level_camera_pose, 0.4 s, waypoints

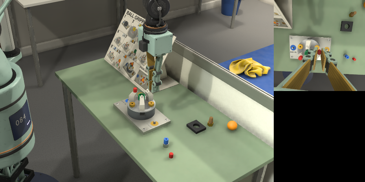R 75 765 1206, 1 100 -1, 49 -2 -87, 12. Base. Camera 1693, 1 55 84, 100 -1 0
R519691552501600499549498413012 B500500500

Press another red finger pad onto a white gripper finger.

R513695562500600500555500417007
